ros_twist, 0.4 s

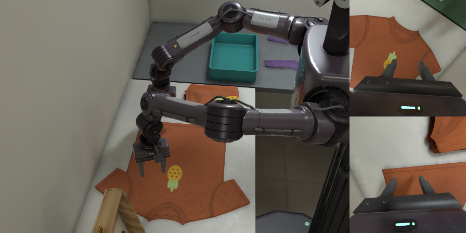R 616 -195 79, 0 0 -100, -100 -2 0, 62. L 574 187 151, 0 0 -100, 92 39 0, 60. Base. Camera 328 1131 1245, 13 -74 -66, -99 -17 -1

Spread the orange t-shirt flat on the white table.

right_twist: {linear: {x: 0.012, y: -0.001, z: -0.048}, angular: {x: 0.01, y: -0.01, z: 0.00}}
right_gripper: {position: 0.051}
left_twist: {linear: {x: 0.035, y: 0.050, z: -0.086}, angular: {x: -0.01, y: -0.01, z: -0.37}}
left_gripper: {position: 0.052}
cmd_vel: {linear: {x: 0.000, y: 0.000}, angular: {z: 0.000}}
